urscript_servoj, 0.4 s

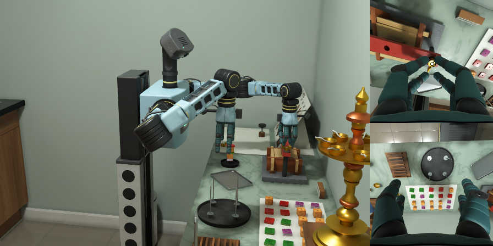R joints 134 84 -99 125 -65 115 137, 319 -328 294, 0 0 -100, 0 100 0, 112, tips 19 -66 131, 19 66 131, -19 66 131, -19 -66 131. L joints 94 14 -83 67 -89 98 -21, 547 51 185, 0 0 -100, 28 -96 0, 9, tips 19 13 131, 19 -12 131, -19 -13 131, -19 12 131. Torso joints 651. Base. Camera 441 -1689 776, -18 94 -29, 98 19 0
servoj([2.3390, 1.4705, -1.7239, 2.1895, -1.1258, 2.0113, 2.3854]) # right
rq_move(0) # right
set_thumb([0.019, -0.066, 0.131]) # right
set_index([0.019, 0.066, 0.131]) # right
set_middle([-0.019, 0.066, 0.131]) # right
set_ring([-0.019, -0.066, 0.131]) # right
servoj([1.6392, 0.2464, -1.4554, 1.1682, -1.5620, 1.7171, -0.3593]) # left
rq_move(235) # left
set_thumb([0.019, 0.013, 0.131]) # left
set_index([0.019, -0.012, 0.131]) # left
set_middle([-0.019, -0.013, 0.131]) # left
set_ring([-0.019, 0.012, 0.131]) # left
set_torso([0.651])
set_base([0.000, 0.000, 0.0000])

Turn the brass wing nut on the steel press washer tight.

servoj([1.6336, 0.2478, -1.4603, 1.1718, -1.5643, 1.7105, 0.5968]) # left
set_index([0.019, -0.011, 0.131]) # left
set_middle([-0.019, -0.012, 0.131]) # left
set_base([0.000, 0.000, -0.0001])
